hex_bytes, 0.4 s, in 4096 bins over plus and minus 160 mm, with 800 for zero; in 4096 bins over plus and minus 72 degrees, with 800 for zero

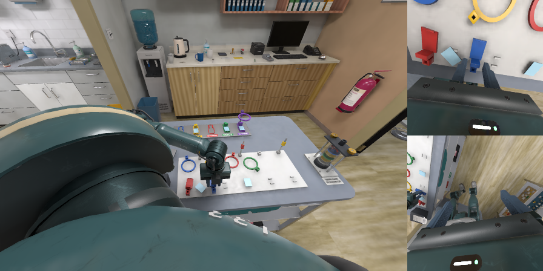R 388 187 -23, 0 100 0, 69 0 -72, 110. L 43 548 275, 1 100 -1, 100 -1 6, 35. Base. Head 46 44. Camera 595, 0 69 72, 100 0 0

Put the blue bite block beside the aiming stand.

80080080080080080000080380186C800800800AD6800800800800800
